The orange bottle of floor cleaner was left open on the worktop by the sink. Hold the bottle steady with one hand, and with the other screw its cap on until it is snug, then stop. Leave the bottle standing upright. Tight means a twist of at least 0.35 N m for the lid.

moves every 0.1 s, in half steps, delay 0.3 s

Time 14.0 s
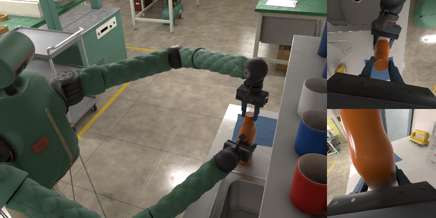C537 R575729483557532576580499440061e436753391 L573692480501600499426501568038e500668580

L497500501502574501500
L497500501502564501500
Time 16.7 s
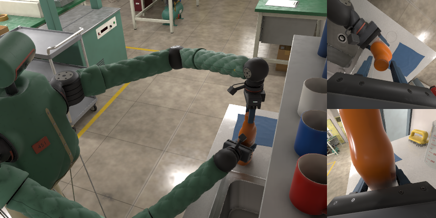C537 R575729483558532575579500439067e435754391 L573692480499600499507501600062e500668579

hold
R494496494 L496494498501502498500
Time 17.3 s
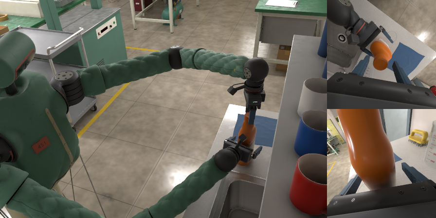C537 R575729483558532575579500439110e435754391 L573692481500600499508501600065e500668579

R451464432500496500500 L494444499498494495500e502474492
R447460426 L494444499498492492500
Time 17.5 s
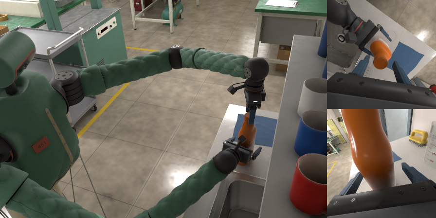C537 R574729481557531576580500440110e434754389 L573690481500600500509500600065e500667579

R448458419500496500500 L493446501498492492500
R452456421500496500500 L487450502498492492500
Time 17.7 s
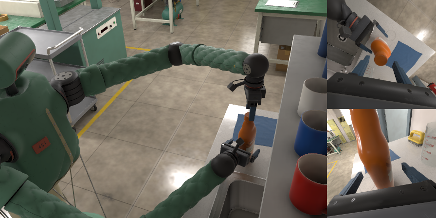C537 R570726475556531577581500441110e432756384 L573686480501600500508499600065e500662579

R460456428500496500500e486496454 L480458503497494494500
R467464443e492496468 L479468505498494495500
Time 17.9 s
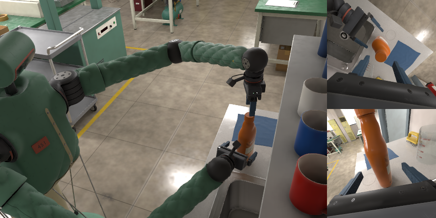C537 R565723468555531577581500442110e429757377 L572680480504600500505500600065e499660580

R478474461500498500500 L483478502
R488486480 L488486500
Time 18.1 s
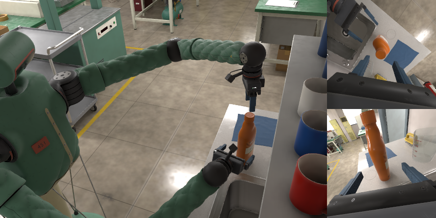C537 R559717458554531578582500443110e425757368 L571674481508600499501501600065e498658581

R494492490 L494494499
hold
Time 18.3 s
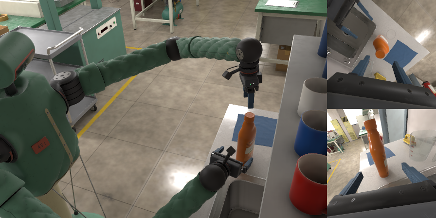C537 R556714452554531578582500443110e424757365 L569672482509600498499502600065e498657582

hold
L492496498500498500500
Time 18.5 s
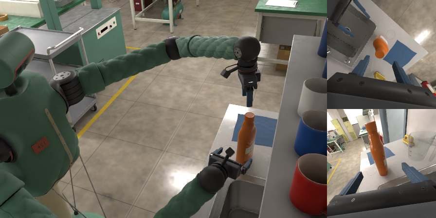C537 R555713451554532578583500444110e424756364 L569671482509600498499502600065e498657582

L476494503500494500500
L458492507498488499500e491490516
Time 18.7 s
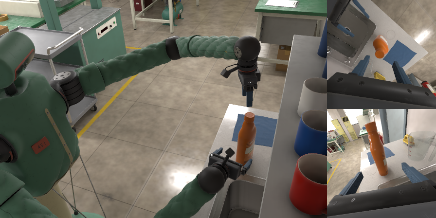C537 R555713450553532578583500444110e424756364 L569671482509600498499502600065e498657582

L439492512493478487500e472480546
L425492516488472473500e460492569
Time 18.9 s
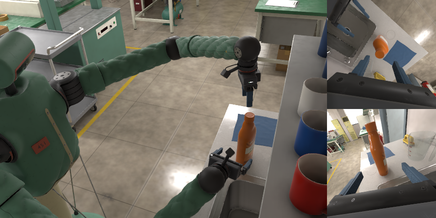C537 R555713450553532578583500444110e424756364 L569671481509600498499502600065e498657582

L415494517483470464500e454512575
R497494501 L420494513483472464500e458514564
